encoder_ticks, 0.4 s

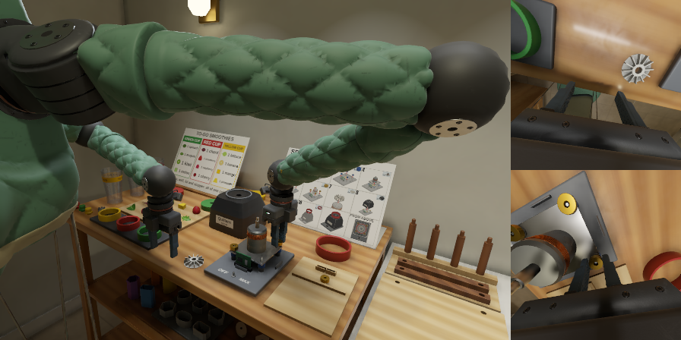R joints -53 93 19 125 -110 62 160, 479 -521 69, 0 0 -100, 89 -46 0, 25. L joints 69 4 -108 120 -118 84 104, 356 -204 48, 0 -1 -100, -29 -96 1, 74. Torso joints 860. Base. Camera -314 -654 524, 93 25 -28, 27 -96 3
1449,3108,2267,3475,800,2750,3868,25,2836,2095,815,3413,700,3002,3232,74,860,0,0,2048

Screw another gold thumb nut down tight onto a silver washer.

1509,3135,2188,3471,804,2722,3509,38,2834,2095,812,3410,697,3000,3231,74,863,0,0,2048
